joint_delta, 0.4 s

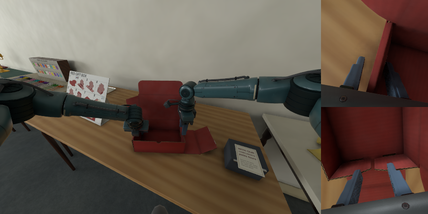R joints 107 24 -115 83 107 -74 -38, 521 -114 864, 2 0 -100, 100 2 2, 45. L joints 103 25 -121 98 68 -63 82, 549 120 813, 46 10 -88, 3 -99 -10, 36. Torso joints 294. Base. Camera 118 0 1243, 85 0 -53, -1 -100 0

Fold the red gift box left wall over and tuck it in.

R495499499498501500498505 L495500498494496507494497 B500500500
